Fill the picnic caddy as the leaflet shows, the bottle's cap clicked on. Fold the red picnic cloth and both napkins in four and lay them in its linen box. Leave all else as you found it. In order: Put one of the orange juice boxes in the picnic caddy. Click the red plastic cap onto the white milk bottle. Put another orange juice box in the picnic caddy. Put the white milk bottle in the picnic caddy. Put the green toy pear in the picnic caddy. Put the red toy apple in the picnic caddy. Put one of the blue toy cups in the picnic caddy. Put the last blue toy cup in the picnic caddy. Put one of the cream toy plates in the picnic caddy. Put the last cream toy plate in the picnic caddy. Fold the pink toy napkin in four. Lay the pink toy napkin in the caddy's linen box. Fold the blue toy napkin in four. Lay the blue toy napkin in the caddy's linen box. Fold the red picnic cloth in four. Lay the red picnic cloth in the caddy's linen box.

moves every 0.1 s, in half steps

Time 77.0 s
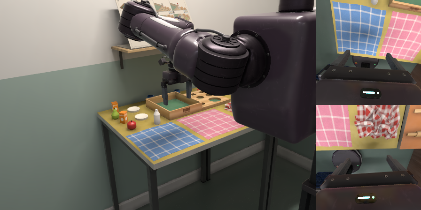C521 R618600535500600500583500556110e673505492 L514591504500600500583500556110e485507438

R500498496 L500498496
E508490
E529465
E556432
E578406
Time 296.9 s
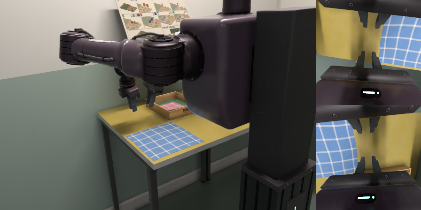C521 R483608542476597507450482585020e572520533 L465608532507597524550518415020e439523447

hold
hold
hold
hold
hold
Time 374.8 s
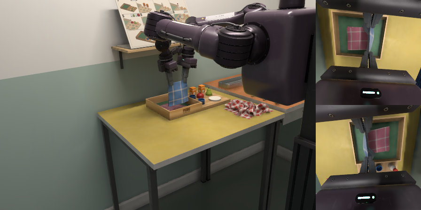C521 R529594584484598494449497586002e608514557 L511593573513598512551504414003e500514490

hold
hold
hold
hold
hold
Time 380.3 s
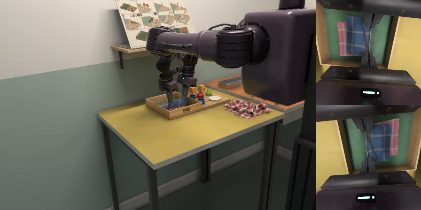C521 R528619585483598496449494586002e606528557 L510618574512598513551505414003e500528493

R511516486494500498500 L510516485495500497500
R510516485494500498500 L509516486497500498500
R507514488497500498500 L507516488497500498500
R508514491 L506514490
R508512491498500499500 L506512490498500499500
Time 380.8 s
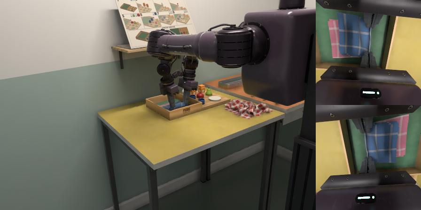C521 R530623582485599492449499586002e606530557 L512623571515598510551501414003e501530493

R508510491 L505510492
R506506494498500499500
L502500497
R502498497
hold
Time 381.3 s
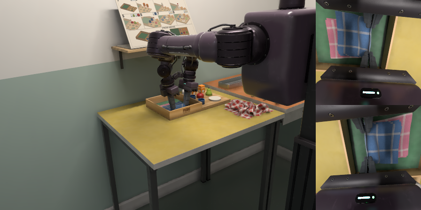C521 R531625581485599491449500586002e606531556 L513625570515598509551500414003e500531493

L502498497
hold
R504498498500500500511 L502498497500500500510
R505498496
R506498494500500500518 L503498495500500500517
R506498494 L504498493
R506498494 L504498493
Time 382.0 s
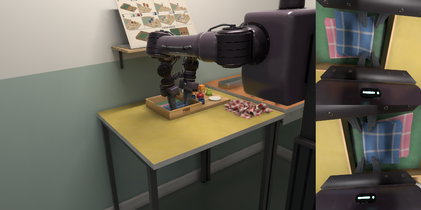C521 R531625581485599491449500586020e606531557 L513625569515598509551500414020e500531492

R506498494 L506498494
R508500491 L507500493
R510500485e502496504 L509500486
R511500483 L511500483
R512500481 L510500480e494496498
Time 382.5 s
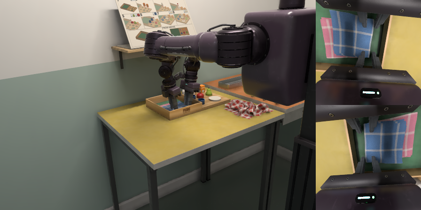C521 R533625578485599491449500586020e609530559 L515625567515598509551500414020e498531490

R512496484 L511494483
R509486489 L506486490
R508476491 L505476492
R507466493 L505466492
R507460493 L505460492
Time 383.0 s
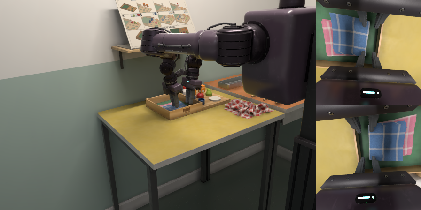C521 R534620575485599491449500586020e612527561 L516619564515598509551500414020e495528488

R506458490 L506458490
R510460488 L510460488
R519464481 L517464480
R524464477 L522464476
R525466475 L525466475
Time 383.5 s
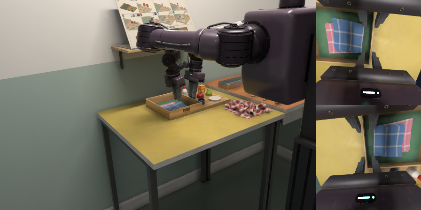C521 R538610572485599491449500586020e619521563 L519610561515598509551500414020e492523484

R525466475 L525466475
R525466475 L525466475
R519474481 L519474481
R509486489 L509486489
L502496497
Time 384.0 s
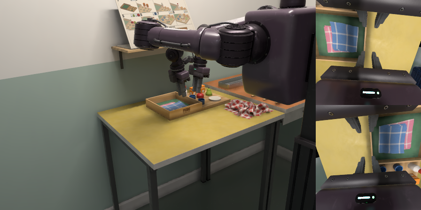C521 R542603567485599491449500586020e625517565 L524603556515598509551500414020e490520480

hold
hold
hold
B500499500
B496493500
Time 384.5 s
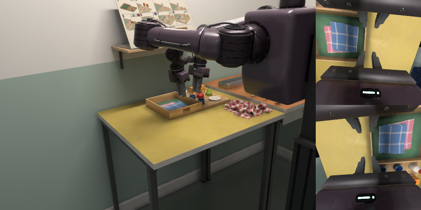C521 R542603567485599491449500586020e625517565 L524603556515598509551500414020e490520480

B489480500
B481467500
B476458500
B473453500
B474453501
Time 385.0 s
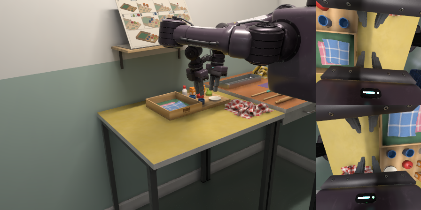C521 R567603567485598491449500586020e647517566 L549603556515598509551500414020e511520481

B477459501
B483470501
B490483500
hold
hold
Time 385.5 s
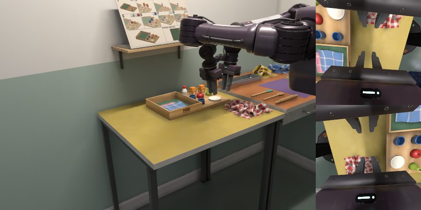C521 R580603567485598491449500586020e661517566 L562603556515598509551500414020e528520481

hold
hold
hold
hold
hold
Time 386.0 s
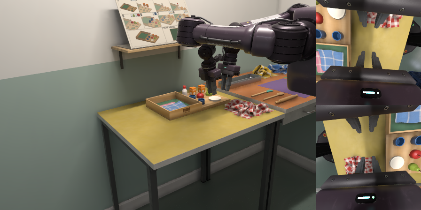C521 R580603567485598491449500586020e662517566 L561603556515598509551500414020e527520481

hold
hold
hold
R531502522502500497504 L520504510500500500503
R558508546503500495508 L535510522501500498507
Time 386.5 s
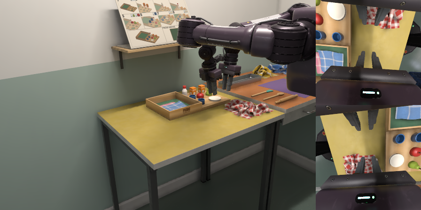C521 R581604569487599492448500586020e663517566 L562604557515598509551500414020e528521482

R568510557503500495500 L542514527
R568510557504500493505 L542514527501500498505
R565510555504500493500 L541514526
R563510554504500493504 L539514525501500498504
R563508554504500493500e522492502 L539514525
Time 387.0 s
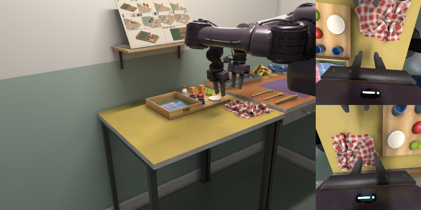C521 R599607585492600495448500586035e674517569 L573608565517598510551500414034e535524491

R562510551504500493500 L537514524503500499500
R553516540 L535516522
R544524528 L533518519
R540526523 L528520515
R535524520 L525518513
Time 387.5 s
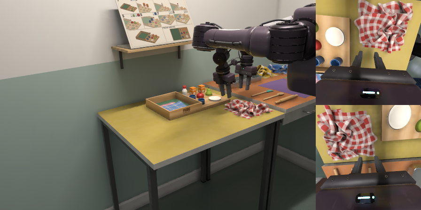C521 R614613597495600497448500586035e681518570 L583614572517598511551500414034e543527497

R521514511 L515510507
hold
hold
hold
hold
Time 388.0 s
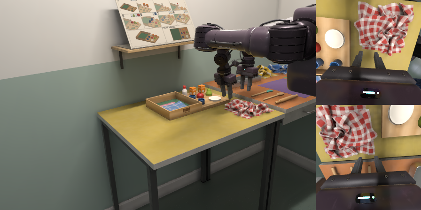C521 R616614598495600497448500586035e682519570 L584615573517598511551500414034e544528499

hold
R497498498 L499498497
hold
R498498496
hold
hold
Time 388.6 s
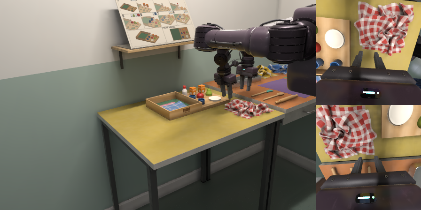C521 R615614598495600497448500586035e682519570 L584615573517598511551500414034e544528499

R501518498502508497500 L499520497495500508500
R503538499503518495500 L499540497488500519500
R503544502504520493500 L501546498485500524500
R503544502503518495500 L501542498488500523500
R503548499502512497500 L504546498493500515500
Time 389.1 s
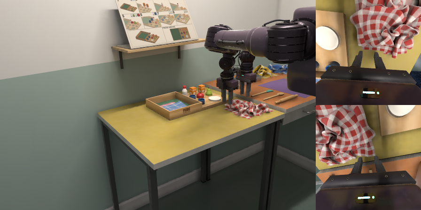C521 R616623599499600499459500591035e678524570 L584623573504600502551500414034e558531507

R500548496 L506548499
R498534496 L501534498
R499518497 L499518497
R499506497 L499508497
R499502497 L500504496
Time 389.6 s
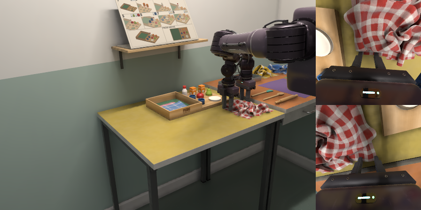C521 R616632599500600500462500593035e676529570 L585633574500600500551500414034e563536508

R499502497 L500502496
R499502497 L500502496
R499502497
hold
hold
R501500498500500500494 L500502496500500500496
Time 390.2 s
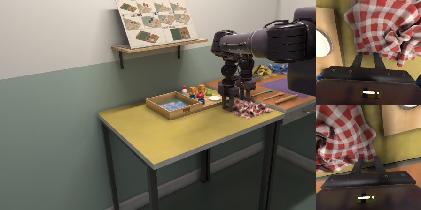C521 R616633599500600500462500593035e676530570 L585633574500600500551500414034e563536508

hold
hold
hold
L499502497500500500497
hold
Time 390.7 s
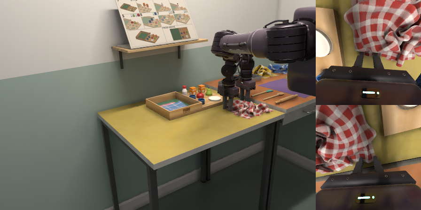C521 R616633599500600500462500593029e676530570 L585633574500600500551500414027e563536508

R500500496500500500494 L498502496500500500496
hold
hold
hold
R499500497500500500494 L500502496500500500494
hold
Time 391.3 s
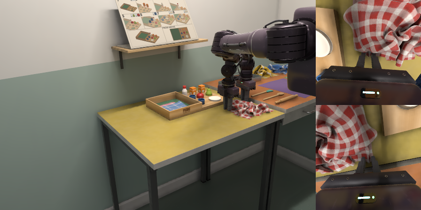C521 R616633599500600500462500593018e676530570 L585633574500600500551500414018e563536508

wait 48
R499500497500500500494 L499502494500500500494
hold
hold
hold
R499500497501500498497
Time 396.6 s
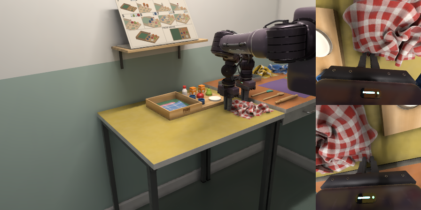C521 R616633599500600500462500593012e676530570 L585633574500600500551500414012e563536508

hold
R501500498502500501504
L499502497
R499500497500500500500
hold
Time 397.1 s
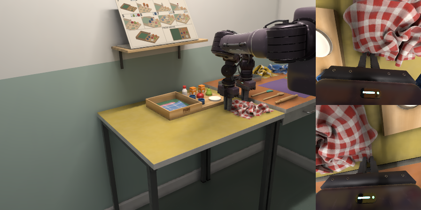C521 R616633599500600500462500593011e676530570 L585633574500600500551500414012e563536508

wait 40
R499500497500500500494 L499502494500500500494
R499502497500500500494 L499504494500500500494
R499502497500500500494 L499504497500498500494
Le511498502
L498504496500500500500
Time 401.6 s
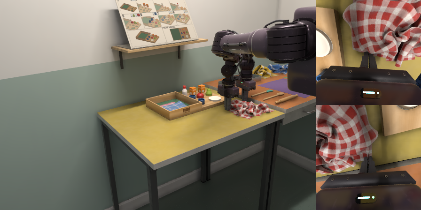C521 R616633599500600500462500593002e676530570 L585633574500600500552500414002e563536508

hold
hold
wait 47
R501498498 L499500494
R501494498e492494502 L499496494
R499490497 L499492497
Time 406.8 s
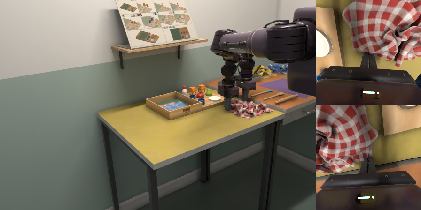C521 R616633599500600500462500593002e676529570 L585633574500600500551500414002e563535508

R498486496 L499488497
R500486496 L500486496
R502486497 L499486494
R503480492499492502500 L492480490501498498500
R503470488498484503500 L484472485502496497500
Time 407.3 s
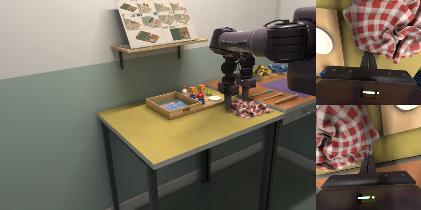C521 R616629599499600499460500592002e677527570 L585629573500600500552500415002e561533508

R502466485498482503500 L480466483503496495500
R503466483498482503500 L480464483503496495500
R505466484498482503500 L482466484502496497500
R502466485500484504500 L482466484502496497500e471476486
R501464487501492506500 L483464482506498499500e470468481
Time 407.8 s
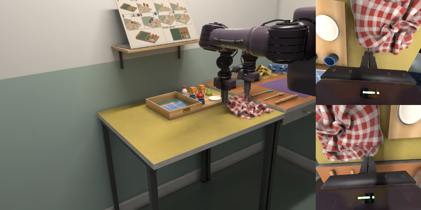C521 R617621595496600498446500584002e684521570 L580621570504600503555500416002e549527502

R502462485503500507500 L481462478506502502500e471466479
R501460484504502505500e518480497 L481462478506502502500
R502460485504502505500 L482462479507502500500
R500460486506502506500 L481462478507504500500
R502464485504504505500 L481462478506504502500
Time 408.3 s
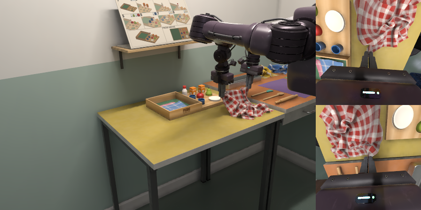C521 R618609592490599502446493584002e692516569 L574610564503599510553507416002e539519494

R500460486503504507500 L482460479508502503500
R502460485506502506500 L482460479509502501500
R502460485506502506500 L481462478507504500500
R500460486504502505500 L481462478506504502500
R499458487506502506500 L484460480508502503500
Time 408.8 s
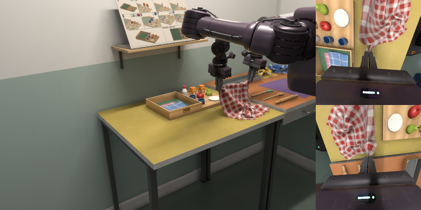C521 R618599588484599506449486585002e699513568 L569599559502599517551514415002e531514485

R496456488509500508500 L487456483511500505500
R496454488509500508500 L489454484511500505500
R497454486510500506500e514482492 L491452485511500505500e491468473
R496454488510498506500e513480491 L491454485511500505500e495458471
R496456488509500508500 L489456484511500505500e493468470
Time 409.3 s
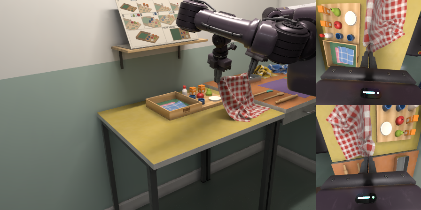C521 R617586585477596515450475583002e705509565 L566586555498596528550525417002e527506476

R496456488509500508500 L489456484508502505500
R496454488510498506500 L489454484508502505500
R496454488510500506500 L488454485511500505500
R494454487508500505500 L489456484511500505500
R494454487509500508500 L489454484511500505500
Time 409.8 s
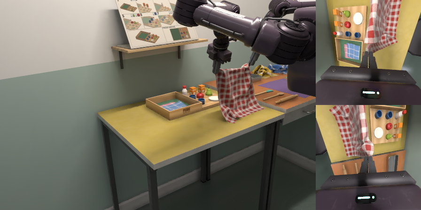C521 R615574583471593524452464580002e709505563 L563574551493593537548536420002e524501466

R496458488509500508500 L491458485511500505500e496478469
R500474493 L495474490e500480481
R500492496 Le500492496
hold
hold
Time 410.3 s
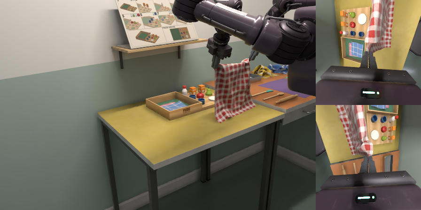C521 R615568581467591527453459579002e711504562 L561568549491591542547541421002e524497462

R501498498
hold
hold
L502498497
hold
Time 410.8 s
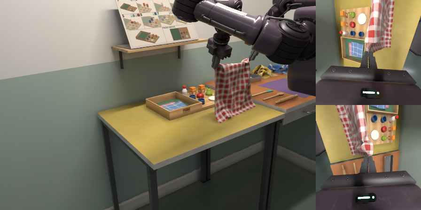C521 R615568581467591527453460579002e711504562 L562568549491591541547540421002e524497462

hold
L499498497
hold
hold
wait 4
R494490501503500502500 L488490497503500502500
